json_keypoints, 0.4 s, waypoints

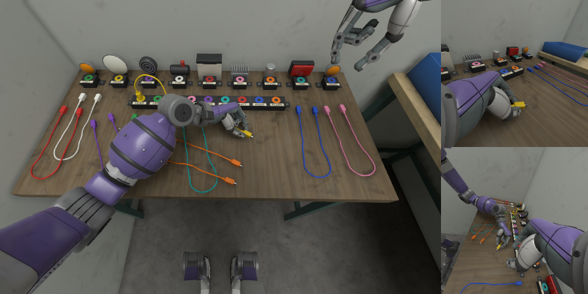R 450 -232 265, -23 11 -97, 42 91 0, 14, tips 15 26 124, 15 67 125, 6 44 74, -10 41 66. L 458 -70 14, -31 -59 -75, -89 46 0, 1, tips 15 -36 123, 16 -59 124, 7 -44 65, -10 -41 58. Base. Head 0 62. Camera 155 0 482, 47 0 -88, 0 -100 0
{"right": {"points": [477.6, -244.8, 381.5, 442.7, -247.2, 265.5, 457.0, -216.6, 265.4], "thumb": [15.2, 26.4, 124.0], "index": [15.3, 66.8, 125.4], "middle": [6.4, 43.6, 74.3], "ring": [-10.1, 40.6, 66.1]}, "left": {"points": [495.0, 0.6, 103.2, 449.1, -65.6, 13.6, 467.4, -75.2, 13.7], "thumb": [15.2, -36.1, 123.2], "index": [15.8, -59.5, 124.3], "middle": [6.6, -43.8, 65.4], "ring": [-10.0, -41.2, 57.7]}, "base": [0.0, 0.0, 0.000], "head": [0.001, 1.080]}

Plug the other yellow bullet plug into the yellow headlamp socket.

{"right": {"points": [478.3, -244.0, 381.4, 442.7, -247.2, 265.6, 457.0, -216.6, 265.3], "thumb": [15.2, 25.9, 124.2], "index": [15.2, 66.9, 125.4], "middle": [6.3, 43.6, 74.6], "ring": [-10.3, 40.4, 66.5]}, "left": {"points": [494.6, 7.2, 123.2, 448.4, -58.7, 33.6, 466.1, -68.1, 33.7], "thumb": [16.7, -51.6, 117.2], "index": [18.3, -43.4, 118.3], "middle": [6.6, -44.8, 63.5], "ring": [-10.0, -42.2, 55.7]}, "base": [-0.8, 0.1, 0.000]}
